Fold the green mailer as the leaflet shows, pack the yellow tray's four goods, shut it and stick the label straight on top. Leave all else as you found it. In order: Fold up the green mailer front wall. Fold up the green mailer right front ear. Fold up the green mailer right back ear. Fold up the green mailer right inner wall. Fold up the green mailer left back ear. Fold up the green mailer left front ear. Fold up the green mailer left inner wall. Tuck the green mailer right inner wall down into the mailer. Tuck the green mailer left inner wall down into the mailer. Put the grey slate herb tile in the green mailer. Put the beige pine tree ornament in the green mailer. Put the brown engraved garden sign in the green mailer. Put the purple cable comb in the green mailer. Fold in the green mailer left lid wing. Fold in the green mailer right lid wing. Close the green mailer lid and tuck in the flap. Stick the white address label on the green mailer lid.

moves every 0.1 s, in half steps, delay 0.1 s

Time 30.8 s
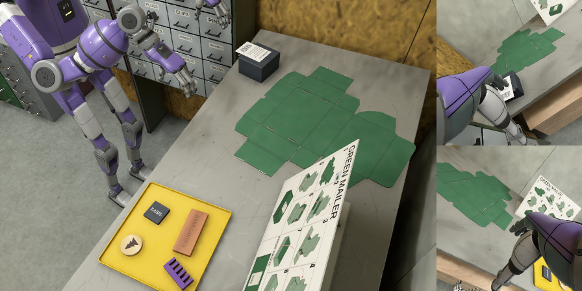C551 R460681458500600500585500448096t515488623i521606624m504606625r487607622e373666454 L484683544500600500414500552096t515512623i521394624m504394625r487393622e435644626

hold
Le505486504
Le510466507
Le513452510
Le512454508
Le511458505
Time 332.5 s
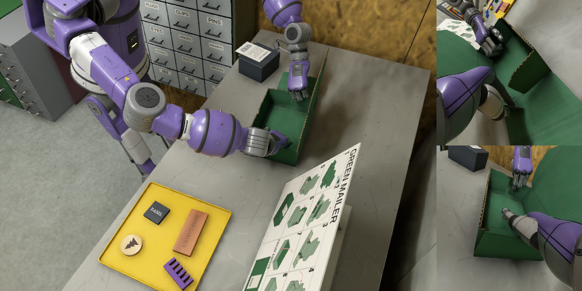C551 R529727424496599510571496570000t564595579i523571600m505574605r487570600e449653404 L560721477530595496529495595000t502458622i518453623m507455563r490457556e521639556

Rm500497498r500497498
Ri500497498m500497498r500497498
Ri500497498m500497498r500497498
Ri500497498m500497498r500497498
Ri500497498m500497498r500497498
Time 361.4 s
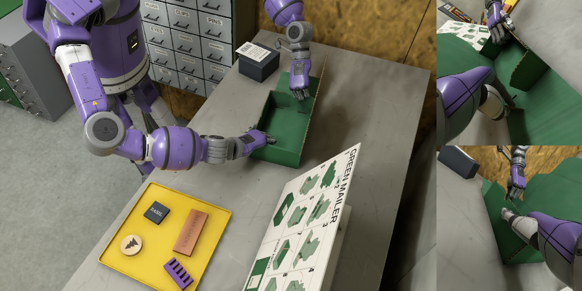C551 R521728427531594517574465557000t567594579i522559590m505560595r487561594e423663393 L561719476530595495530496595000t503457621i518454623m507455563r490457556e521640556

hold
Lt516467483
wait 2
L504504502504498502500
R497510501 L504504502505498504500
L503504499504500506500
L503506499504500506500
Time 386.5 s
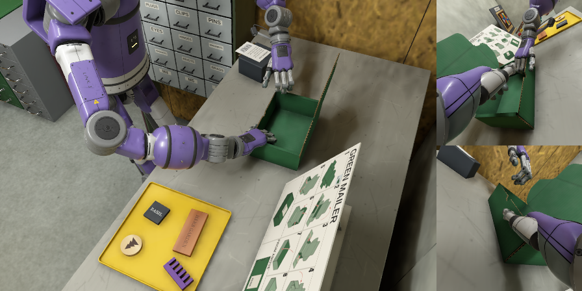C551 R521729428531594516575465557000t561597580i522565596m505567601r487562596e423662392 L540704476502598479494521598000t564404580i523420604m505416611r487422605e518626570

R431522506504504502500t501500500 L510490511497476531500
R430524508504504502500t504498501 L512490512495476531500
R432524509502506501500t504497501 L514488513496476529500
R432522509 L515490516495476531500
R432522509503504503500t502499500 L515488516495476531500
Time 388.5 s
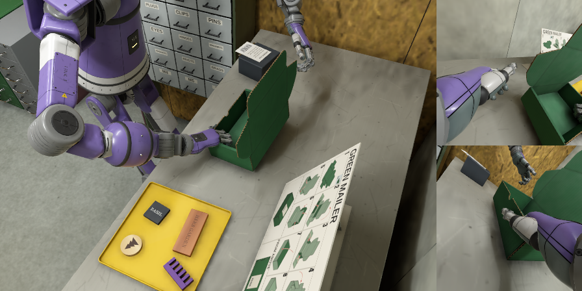C551 R488728429534593512581465547000t564596580i523565596m505567601r488563596e404645380 L548692487451570448424496565000t564404580i523419605m505416611r487422605e511629582

R495520506i500509506r499508506
R502520505i500507504r500505503
R502518505i500505503r501502501
R502516505
R503516503i499500500
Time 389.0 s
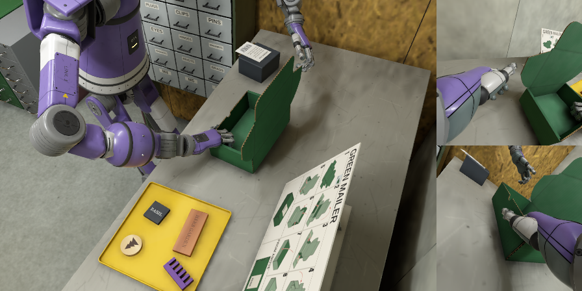C551 R489728429533594513581465547000t564596580i523576603m505576607r487571602e405645380 L548692487451570448424496565000t564404580i523419604m505416611r487422605e511629582

R503514503i499498499
R503512503i500497498
R504512500i500497498
R507510499
hold
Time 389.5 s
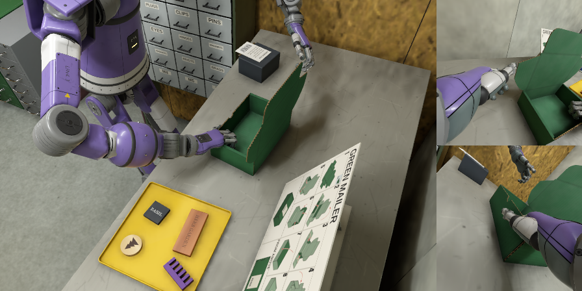C551 R491729428533594513581465547000t564596580i522574602m505576607r488571602e407646381 L548692488451570448424496565000t564404580i523419605m505416611r487422605e511629582

R503510503502500501500
L501502498
hold
R500506504i501507503m500508504r499507504
R503486508
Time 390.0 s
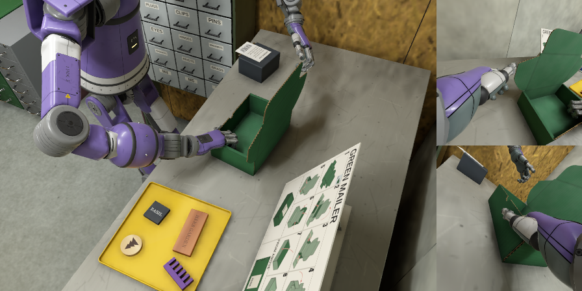C551 R492729428533593513581465547000t564596580i522573601m505576607r488571602e407646381 L548692487451570448424496565000t564404580i523419605m505416611r487422605e511629582

R506462511501498503500
R505444509500494509500i500502501
R500438504501488516500r500501500
R497440501503482523500
R493442497502476529500
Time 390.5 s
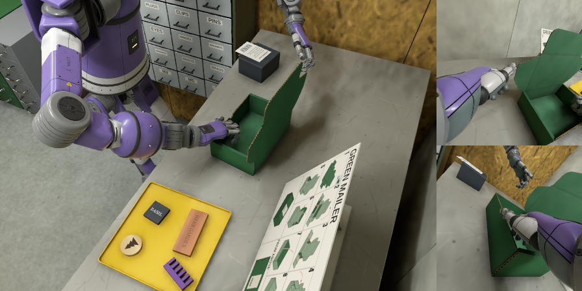C551 R492718430527595514581469550000t564596580i523580605m505584611r487578606e412633379 L548692487451570448424496565000t564404580i523419604m505416611r487422605e511629582

R493446492503474532500
R490448489503478532500i500492496m500492496r501492496
R482456481501488527500i500487493m500486492r501486492e492480498
R476470471499502522500i499488493m500486492r501487492e476488495
R467486461498520514500i500497498m500496498r500497498e451494493
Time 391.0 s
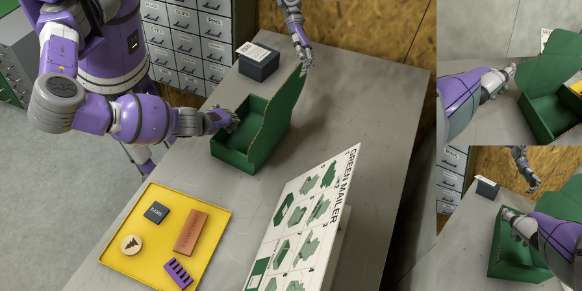C551 R489704427500598519576488564000t564596580i523573601m505576607r487570601e413622378 L549692487451570448424496565000t564404580i523419604m505416611r487422605e511629582

R463496457495532506500t498501500i500497498m500497498r500497498e435498492
R459504450495538502500t500499500e424498494
R459508450495538502500t500499500e425506496
R459504450495538502500t501499500e420512501
R459506450494538504500e425518505
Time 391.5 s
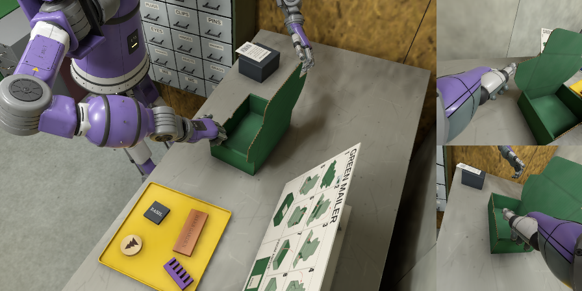C551 R479703415498599516591495542000t564596580i523566596m505568602r488563596e396622377 L548692487451570448424496565000t564404580i523419604m505416611r487422605e511629581

R458504448492540503500e425516510
R456506447495540502500
R457506445495540502500
R458506448494538504500
R459504450492538503500
